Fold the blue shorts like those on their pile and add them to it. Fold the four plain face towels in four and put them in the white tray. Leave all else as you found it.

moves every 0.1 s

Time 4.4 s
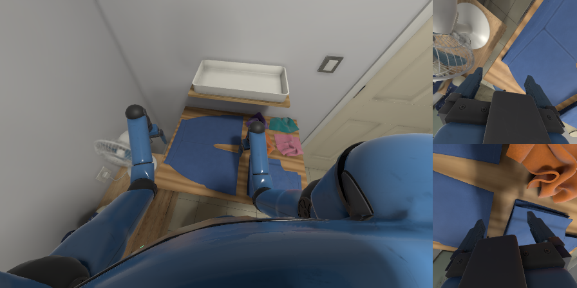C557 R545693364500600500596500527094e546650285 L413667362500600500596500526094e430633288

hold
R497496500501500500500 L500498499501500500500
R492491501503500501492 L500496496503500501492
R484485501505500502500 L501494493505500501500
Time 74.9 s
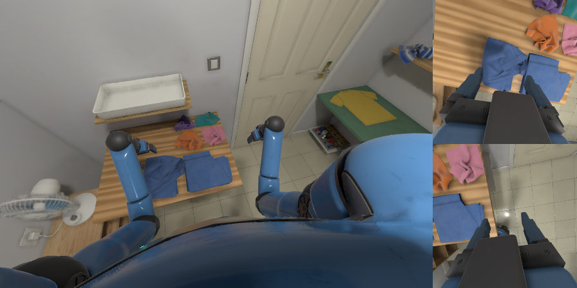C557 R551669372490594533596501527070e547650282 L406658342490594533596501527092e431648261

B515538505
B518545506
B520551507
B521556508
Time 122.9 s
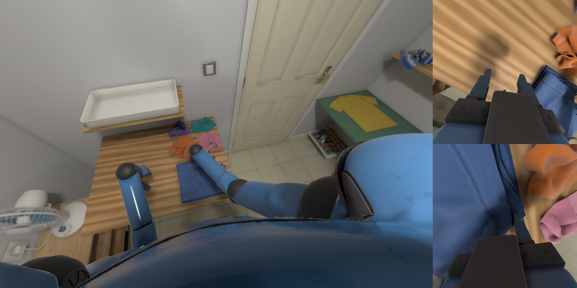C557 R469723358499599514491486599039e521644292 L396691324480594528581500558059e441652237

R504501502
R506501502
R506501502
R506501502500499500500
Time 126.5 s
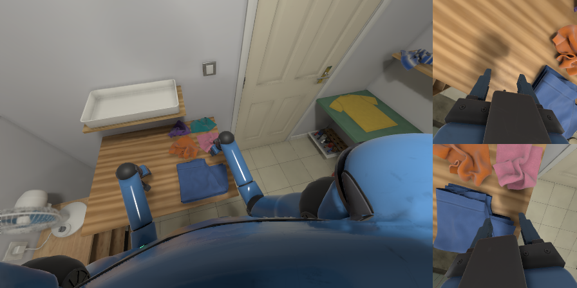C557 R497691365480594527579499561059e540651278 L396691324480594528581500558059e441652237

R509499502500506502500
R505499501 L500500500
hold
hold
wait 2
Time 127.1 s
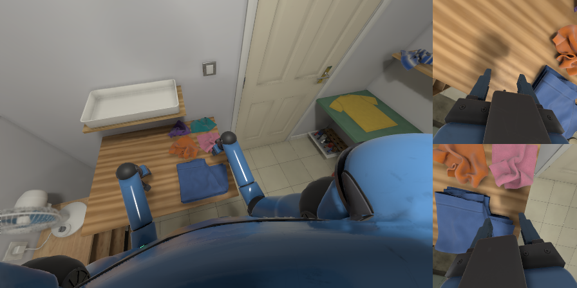C557 R499691366480594527581500558059e541651277 L396691324480594528581500558059e441652237

hold
hold
R500499500
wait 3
B502502500
B507508500
B513517500
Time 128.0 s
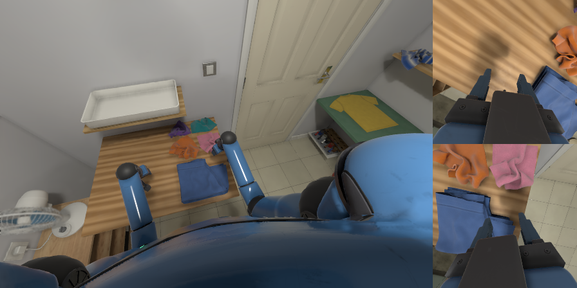C557 R498691366480594528581500558059e539651278 L396691325480594528581500558059e440653238

B520525500
B526532499
B530537499
B533540499
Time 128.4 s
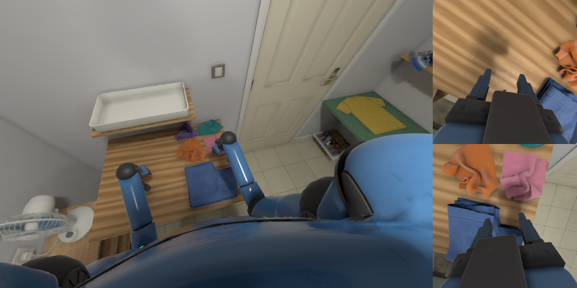C557 R499691366480594527581500558059e540651277 L396691325480594528581500558059e441652237

B534542500
B534542499
B532539499
B529535499
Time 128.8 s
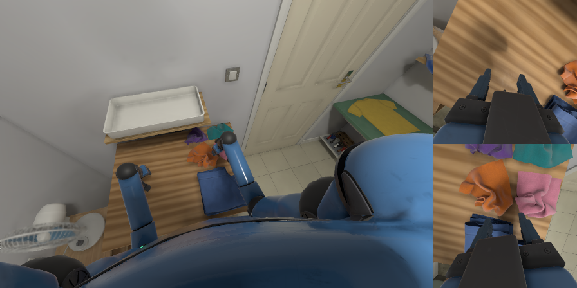C557 R499691366480594527581500558059e541651277 L396691324480594528581500558059e441652237

B524530500
B519523500
B512515500
B505507500
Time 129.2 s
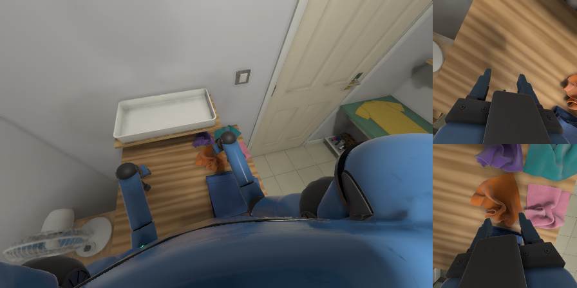C557 R500691365481594527581500558059e542651276 L397692324480594528581500558059e443652237

hold
hold
hold
hold
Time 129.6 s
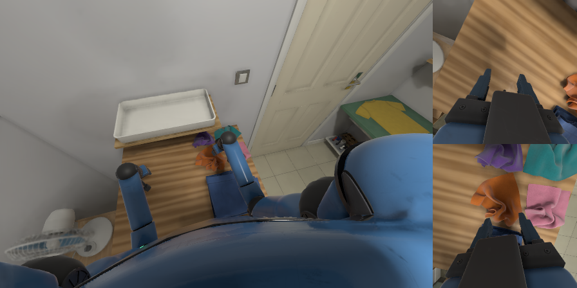C557 R498691366480594527581500558059e539651278 L396691325480594528581500558059e440652238

hold
hold
hold
hold
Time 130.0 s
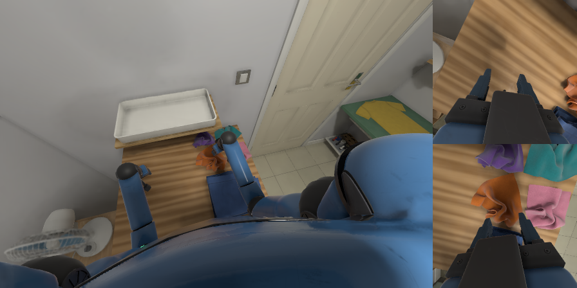C557 R499691366480594527581500558059e541651277 L396691324480594528581500558059e441652237

hold
hold
Re500504501 Le500504501
R499499500e499508502 L499499500e499508502
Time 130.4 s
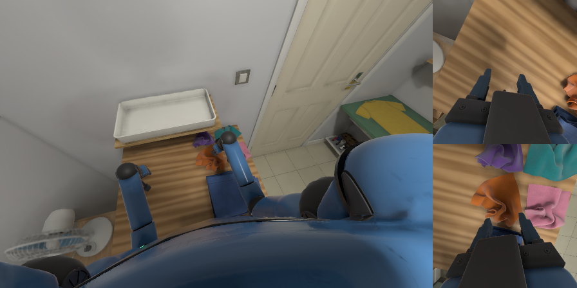C557 R499691366480594527581500558059e540651277 L396691325480594528581500558059e441652238

Re499510502 Le499511503
Re499512503 Le499512503
Re499514504 Le498514504
Re498516505 Le498517505
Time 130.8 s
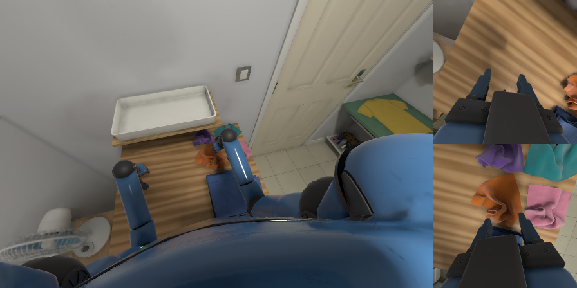C557 R499685366480594527581500558059e540651278 L396685324480594528581500558059e440652239

Re498518506 Le497518506
Re498518506 Le497519507
Re497518507 Le497519508
Re497518508 Le496519508
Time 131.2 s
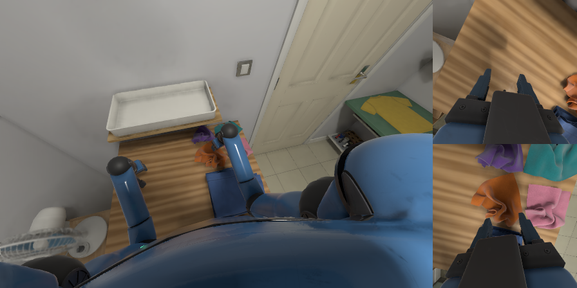C557 R499676366480594528581500558059e539650281 L396676324480594528581500558059e439652241

Re497518508 Le496519509
Re497518508 Le496519509
Re497518509 Le496519510
Re496517509 Le495518510
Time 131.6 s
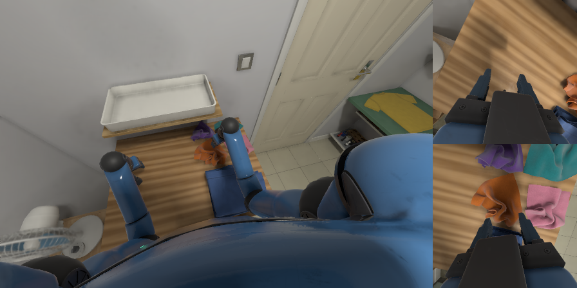C557 R499667366480594528581500558059e537649284 L396667324480594528581500558059e437652245

Re497515508 Le496516509
Re497512507 L500500500e496513508
R500501500e498510506 Le497511506
Re498508504 Le498508505
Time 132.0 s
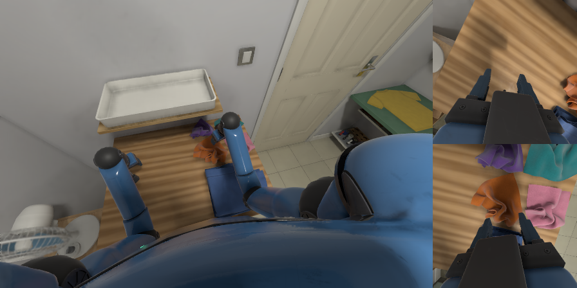C557 R499661366480594527581500558059e536648287 L396661324480594528581500558059e436651249

L500500500
hold
L500501500
hold
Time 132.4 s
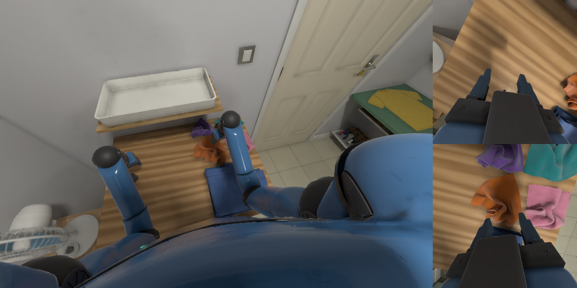C557 R499660366480594527581500558059e536648288 L396660324480594528581500558059e435651249

hold
hold
R500503500e500505501 L500502500e499505501
R500509500e500511501 L500509500e499511501
R500516500e500517500 L500517500e500517500
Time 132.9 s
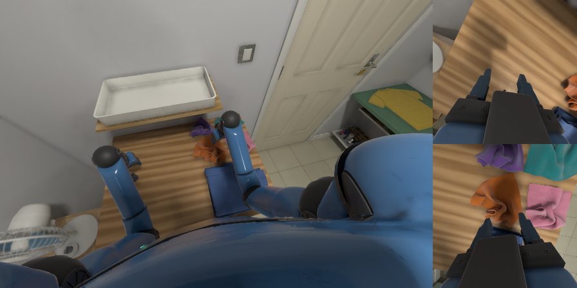C557 R499659366480594527581500558059e536648288 L396659325480594528581500558059e435651250

R500523500e501520498 L500523500e501520498
R500526500e501522497 L500525500e501521497
R500522500e501521499 L500522500e501521498
R501519500e500520500 L500520500e500520500
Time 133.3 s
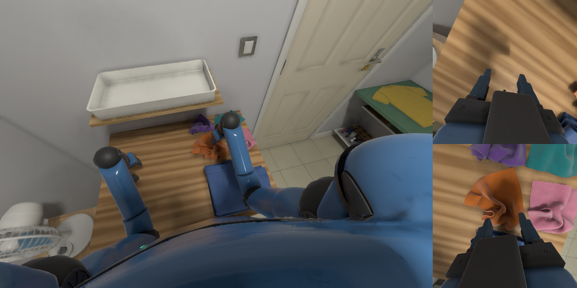C557 R499661366480594527581500558059e536648287 L396661324480594528581500558059e436651249

R500518500e500520500 L500519500e500520500
R500515500e499519502 L500515500e499519503
R500508500e499514503 L500507500e498514504
hold
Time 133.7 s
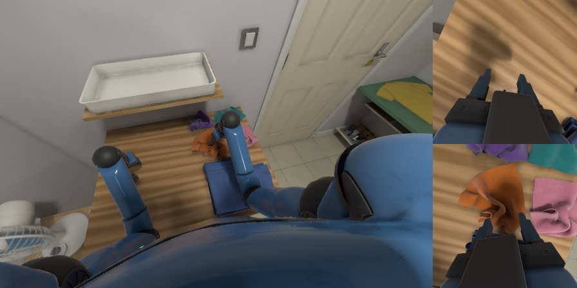C557 R499659366480594528581500558059e536648288 L396659325480594528581500558059e435651250

hold
R500500499
hold
hold
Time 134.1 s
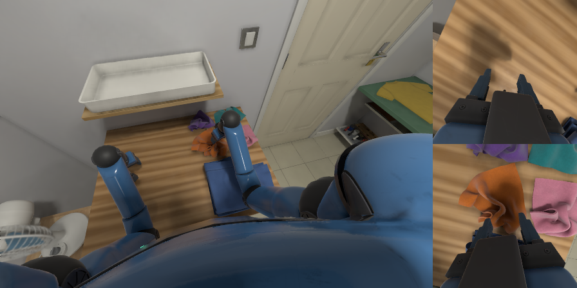C557 R499659366480594527581500558059e536648288 L396659325480594528581500558059e435651250

R500501500501499499500 L502501500
R500501501501498499500 L503500501
R499500502502496498500 L505500502500501500500
R499500503503495497497 L507500503500502499497
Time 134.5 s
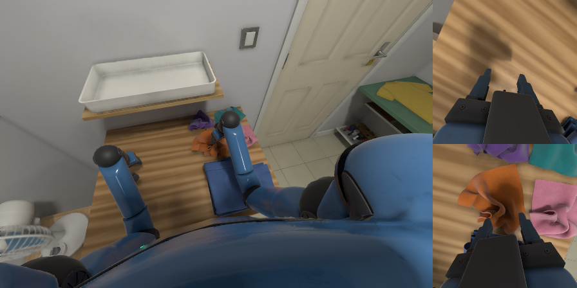C557 R499659366481594529579497561059e536648288 L397659325480594528582500558059e435651250

R498501503504494497500 L508500504499502499500
R498502504505493496500 L510500505499502499500
R498502505506492495500 L512500506500502499500
R497502506507490495496 L514500507500502499496
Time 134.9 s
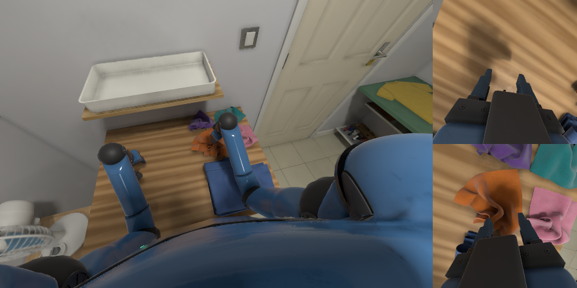C557 R498660368484593533572488568056e535648287 L402659327482594528583499555056e436651251

R497502507507489494500 L516501508500503499500
R497503509508489494497 L518501509499503499500
R497503510508488494500 L519501511499503498500
R496503509508488494500 L520502511500503498495
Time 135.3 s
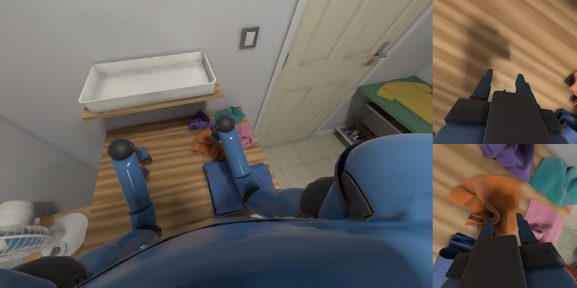C557 R496661372485590541557474578049e535649286 L409660332485595528586498552052e437650253

R496503510508488493500 L520502511500503498500
R496503510508488493497 L521502511499504499500
R496503510507488494500 L522502512499504499500
R496504510504487493500 L522502512499503498500
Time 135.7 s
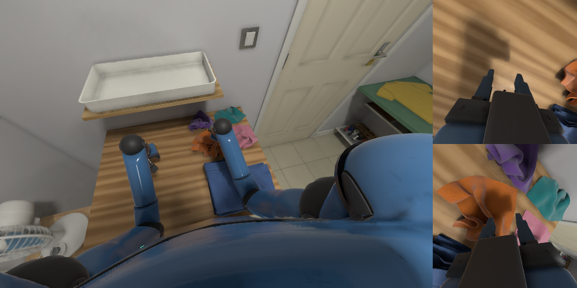C557 R494663376486586549539459583046e535649285 L419661337488595527588497547047e438650256

R496504511502486493500 L524503514499503497500
R495505512500486492500 L527504516499504497500
R495505513498486492500 L529506518499504498500
R495505514498485492500 L529507519499503498500
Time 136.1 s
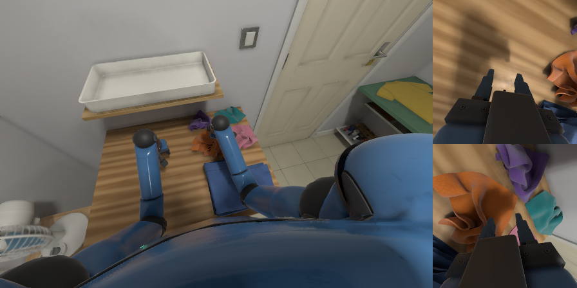C557 R492665381486587547518456588046e533647290 L429662343493596526590495543047e440648261

R496505514498485492500 L530507519499503497500
R495506514498485492500 L530507518499504497500
R495506514498485492500 L528507518499504497500
R496506513498485492500 L527507517499504497500
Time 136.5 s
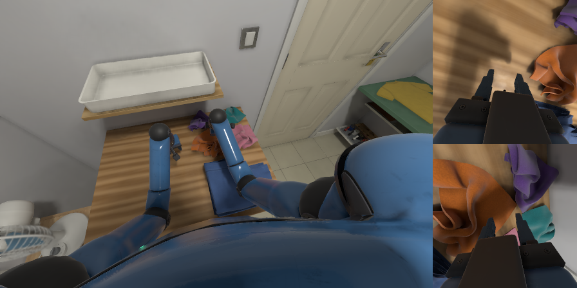C557 R490668388487591540488459590046e530644297 L443666352498597524592492538047e443646267

R496505512498486492500 L524506514499503497500
R496505511498486492500 L521505511499503498500
R496506509496488493500 L518504509500503498500
R497506507493491495500 L515503508500502498500
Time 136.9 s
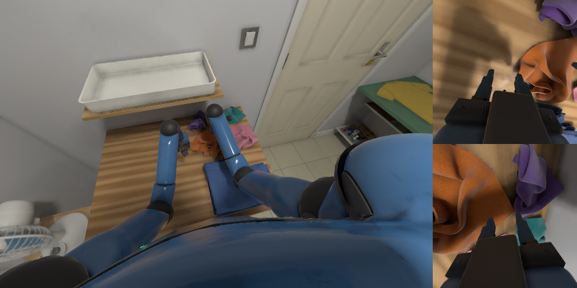C557 R488671393490594533465466587046e526640304 L452669358503597523594490533047e446644272

R497506506491492496500 L514503507500502498500
R498506506490492495500 L513503506500502499500
R498506505490493495500 L512503506499502499500
R497506505490493496500 L512503506499502499500
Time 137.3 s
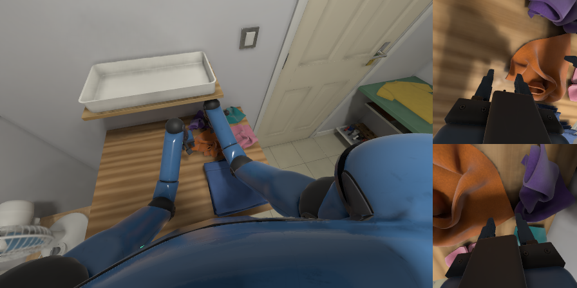C557 R487674395494598518452481586046e523633314 L458670361505597522594488531047e447643275

R497506504491493496500 L511502505500502499500
R498505503492493496500 L508502503500502499500
R499504502492494496500 L506501502
R499504502493495497500 L505501502500501499500
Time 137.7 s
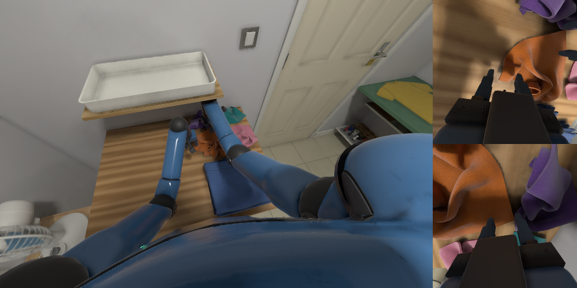C557 R486676397499600504443496582046e519624322 L462671363507598521595487529047e448642276

R499503502495496498500 L504501501500501499500
R499503501496496498500 L503500501500501499500
R500502501496497498500 L502500500
R500501500497498499500
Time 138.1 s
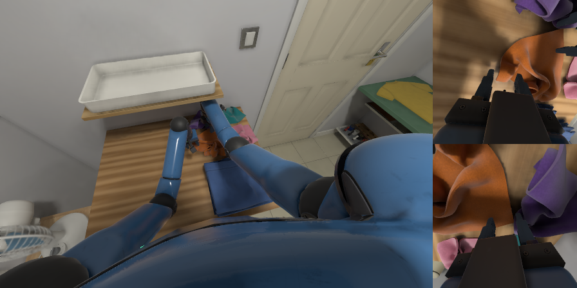C557 R486678398502600498438503579046e517618327 L463672363508597521595486527047e449641277

hold
L500500500
hold
hold
L499500500499501498497
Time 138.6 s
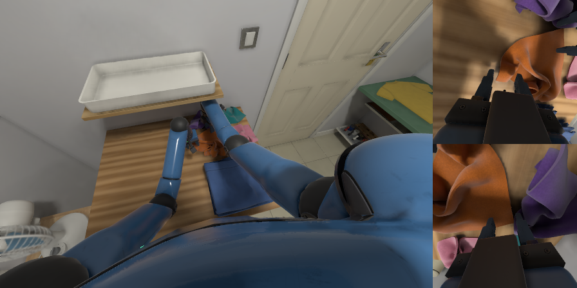C557 R486678398503600496438505578046e517618327 L464672363508597521595486527047e449641277

R500500499 L497500499499502497496
R501501498 L496500499500503495500
R502501497501500500497 L496501499500504493500
R502501497501500501500 L496501499499504492500
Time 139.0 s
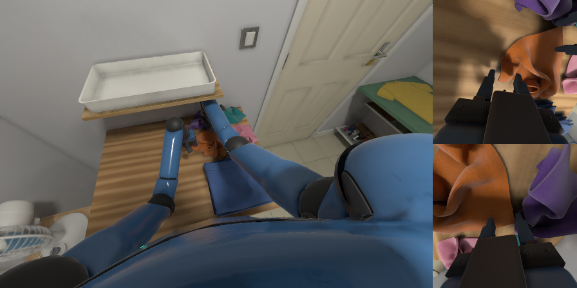C557 R486678397503600497438504578046e518619326 L462672363517597520595479523043e446642276

R502502497501500501500 L496502498499504491496
R502502498501500501500 L498502499499505491500
R501502498502500501500 L499503499499505491500
L500503500500505491500
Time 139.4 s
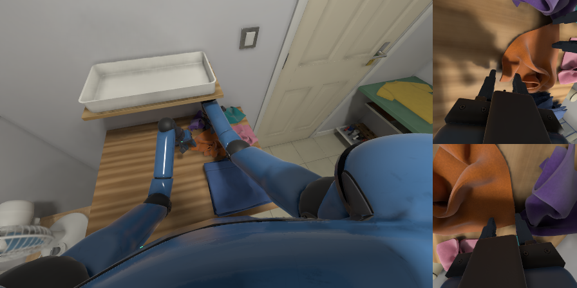C557 R487679396501600499438502578043e519622324 L461673363531594516593467517039e443642277

R500502499501500501500 L501504499500505492496
R500502500 L501504500500503494500
R501503499 L502505501499501496500
L503506501
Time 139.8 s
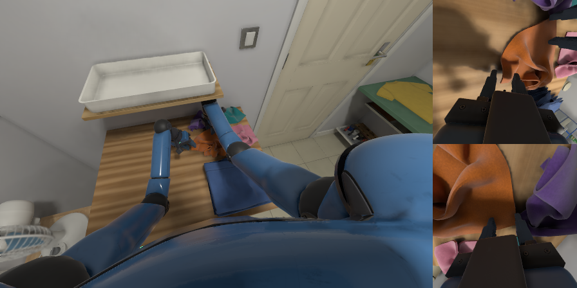C557 R487680396500600500438500578043e520623323 L462675363541590514590458513035e441641277

R500502500 L504507501500500500500
R500503500 L505508501
L506507501
R500502500 L505506501
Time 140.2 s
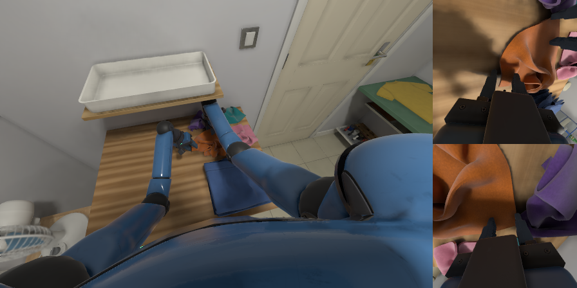C557 R487681396500600500438500578043e519623323 L464679363541590514590458513035e442641277

R500502500 L504504501
L502502501
hold
hold
L500500500500500500489
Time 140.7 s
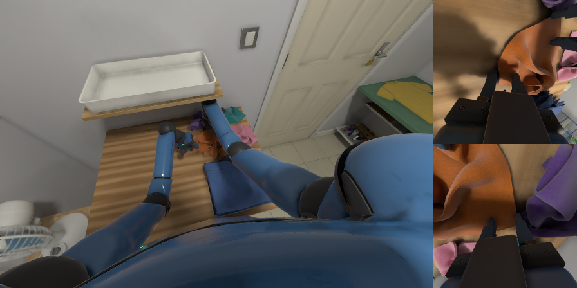C557 R487681396500600500438500578043e519623323 L465680364541590514590458512035e442641277

hold
hold
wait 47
L500500500500500500490
hold
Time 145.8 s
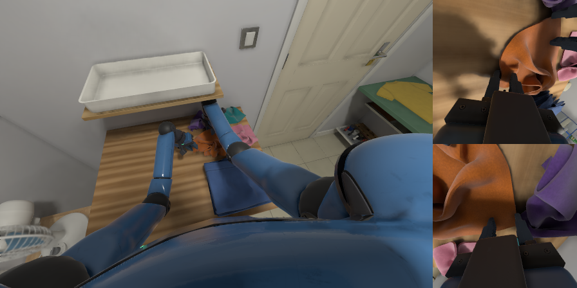C557 R487681396500600500438500578043e519623323 L465680364541590514590458512024e442641277

hold
hold
hold
hold
L500499500500500500492
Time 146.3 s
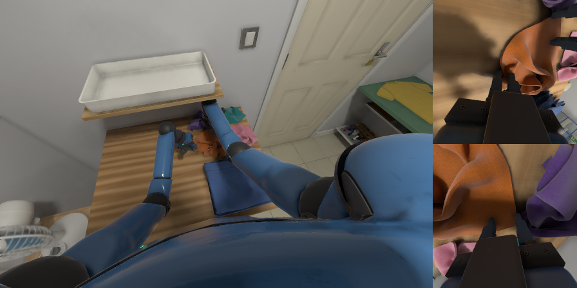C557 R487681396500600500438500578043e519623323 L465680364541590514590458512012e442641277

hold
hold
L500500500500500500494
L500500500500500500494
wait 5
R500502499
R500503499
hold
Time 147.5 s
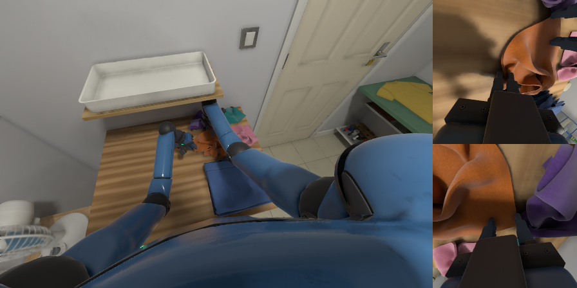C557 R487681396500600500438500578043e519623323 L465680364541590514590458512011e442642277

R500503500
hold
R500503499
hold
R500503499499500500494
R501503498
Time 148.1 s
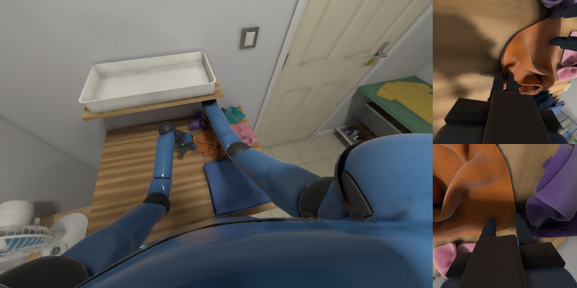C557 R487682396500600500438500578043e519623323 L465680364541590514590458512011e442642277

R502503497500500500488
hold
R502503496499500499494
R503504496
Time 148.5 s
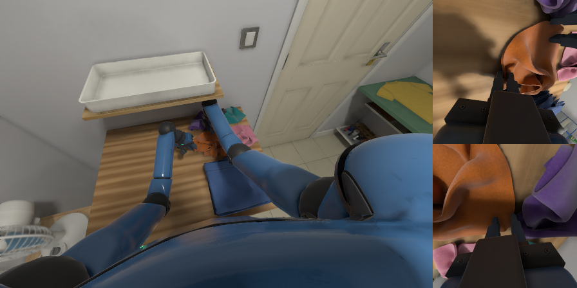C557 R487682396500600501438499578026e520625322 L465680364541590514590458512011e442641277

R503504497499500500495
R503504497
R503504496498500500494
R503504496
